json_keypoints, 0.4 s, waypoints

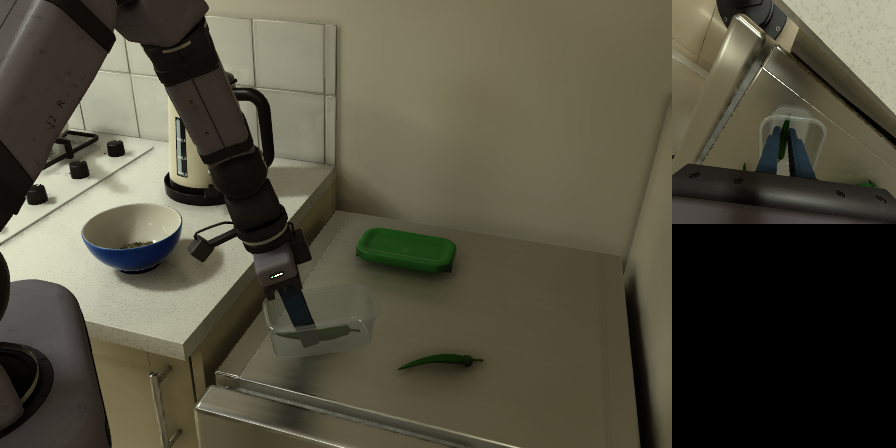R 442 189 25, 28 -8 -96, 27 96 0, 15. Camera 159 -476 598, 39 79 -48, 90 -44 0
{"arm": {"points": [408.2, 198.8, 139.2, 437.7, 172.7, 24.5, 447.0, 206.1, 24.5]}}

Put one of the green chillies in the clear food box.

{"arm": {"points": [408.2, 198.7, 133.5, 435.8, 165.5, 18.8, 449.0, 213.4, 18.9]}}
